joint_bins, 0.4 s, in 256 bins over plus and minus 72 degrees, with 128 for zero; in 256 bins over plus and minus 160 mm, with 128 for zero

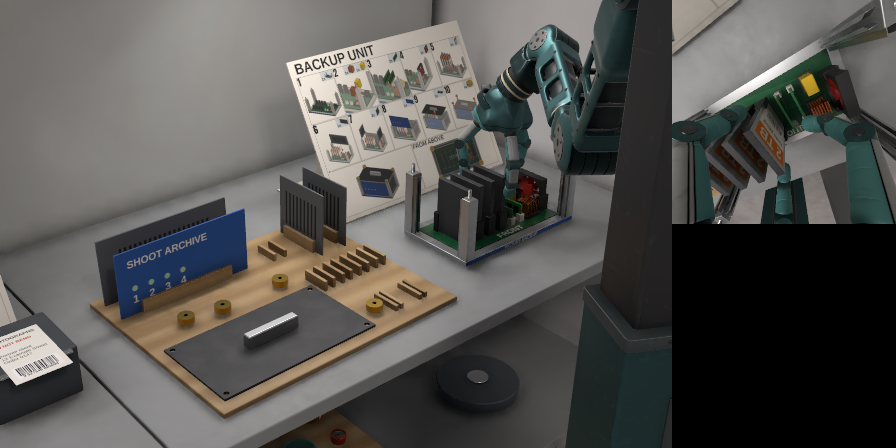R joints 10 26 83 37 -91 118, 549 -12 98, 0 1 -100, -52 -85 -1, 81, tips 0 -57 152, 28 16 150, -50 29 153. Torso joints 736. Base. Camera -926 557 816, 87 -17 -46, -19 -98 -1

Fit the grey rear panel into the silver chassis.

128 128 129 128 127 128 156 128 131 128 131 130 129 133 126 128 128 128 128 128
